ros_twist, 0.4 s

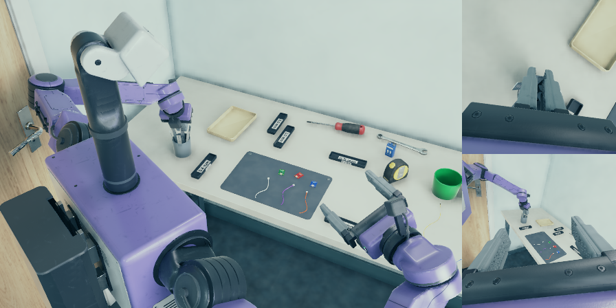R 369 -278 430, 20 98 -7, 91 -16 38, 94. L 468 494 91, 34 33 -88, 71 -71 0, 12. Base. Camera -192 -686 1104, 45 62 -65, 79 -61 -3

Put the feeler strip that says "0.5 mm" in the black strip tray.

right_twist: {linear: {x: 0.000, y: 0.000, z: 0.000}, angular: {x: 0.00, y: 0.00, z: 0.00}}
right_gripper: {position: 0.094}
left_twist: {linear: {x: 0.000, y: 0.000, z: 0.049}, angular: {x: 0.00, y: 0.00, z: 0.00}}
left_gripper: {position: 0.008}
cmd_vel: {linear: {x: 0.000, y: 0.000}, angular: {z: 0.000}}
